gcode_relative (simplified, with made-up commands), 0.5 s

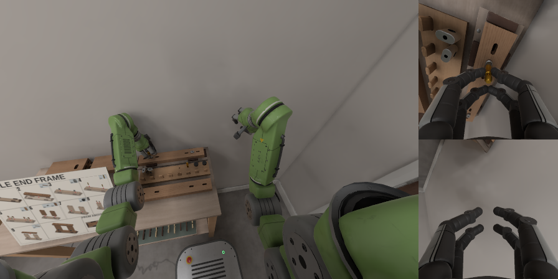R 539 -236 1176, 70 -6 -71, 58 63 52, 18, tips 18 -17 146, 18 17 146, -18 17 147, -18 -17 147. L 624 226 941, 7 -20 -98, 96 29 1, 6, tips 19 11 146, 18 -11 145, -18 -5 145, -18 6 144. Base. Camera 111 -13 1586, 65 -11 -75, -17 -98 0

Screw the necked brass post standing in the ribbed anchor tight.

T1 G91 G1 X0.0 Y0.0 Z0.0 A0.0 B0.0 C0.0 S18.4
T2 G91 G1 X-5.6 Y-0.2 Z-0.1 A0.1 B-0.1 C-18.8 S0.0
T2 M100 (thumb) -0.8 -2.6 -2.1
T2 M100 (index) 0.0 3.1 -2.1
T2 M100 (middle) 0.0 2.8 -1.8
T2 M100 (ring) 0.0 -4.0 -3.0
